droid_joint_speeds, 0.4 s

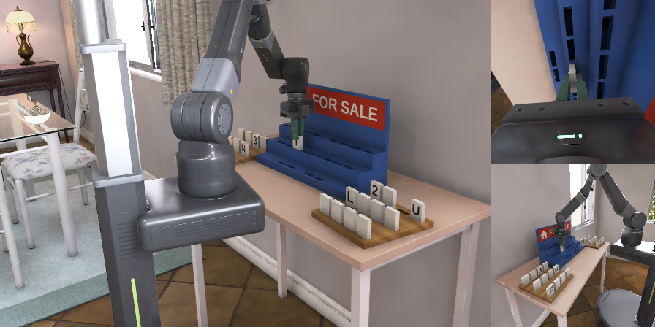R joints -49 51 82 0 48 -56, 461 361 899, 0 0 -100, 97 25 0, 11. Torso joints 512. Base. Camera -203 -1191 1391, 28 90 -33, 95 -31 -5

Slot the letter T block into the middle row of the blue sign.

[0.00, 0.03, 0.00, 0.00, -0.02, 0.00, 0.69, 0.000, 0.000, 0.000, 0.000]
